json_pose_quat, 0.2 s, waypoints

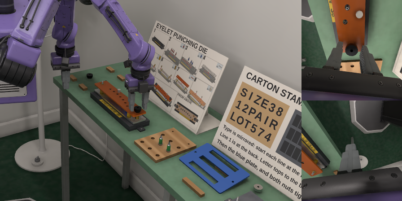R 240 39 127, 0 0 -100, -100 -8 0, 0. L 484 -81 85, 0 0 -100, 100 9 0, 39. Base. Camera 80 -1436 902, 28 83 -49, 96 -27 8
{"right": {"position": [0.240, 0.039, 0.127], "rotation": [0.002, -0.734, 0.679, 0.001], "gripper": 0.000}, "left": {"position": [0.484, -0.081, 0.085], "rotation": [0.000, 0.676, 0.737, -0.001], "gripper": 0.039}, "base": [0.000, 0.000, 0.000]}

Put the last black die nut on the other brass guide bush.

{"right": {"position": [0.241, 0.040, 0.127], "rotation": [0.000, -0.735, 0.678, -0.001]}, "left": {"position": [0.463, 0.002, 0.100], "rotation": [0.001, 0.586, 0.810, 0.000], "gripper": 0.046}, "base": [0.000, 0.000, 0.001]}
